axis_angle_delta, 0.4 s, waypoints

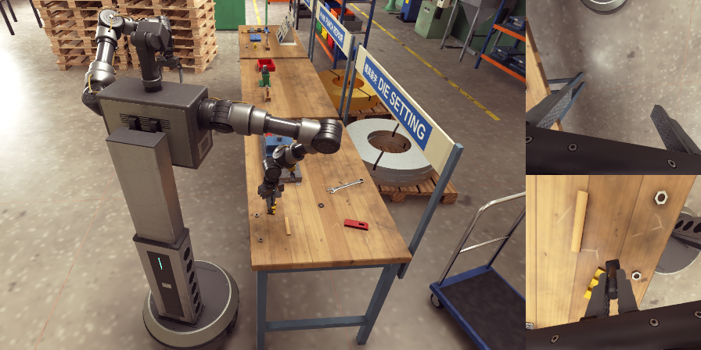R 127 -431 106, 0 0 -100, -71 70 0, 11. L 588 230 447, 0 0 -100, 0 100 0, 110. Base. Camera -960 -649 1163, 76 18 -62, 24 -97 1

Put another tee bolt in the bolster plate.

right position: 15.0 2.0 -1.0; rotation: -0.02 0.01 -1.00 16.5; gripper: 0.0
left position: 0.2 -0.1 -0.1; rotation: -0.04 1.00 -0.03 0.1
base: 0.0 0.0 0.0
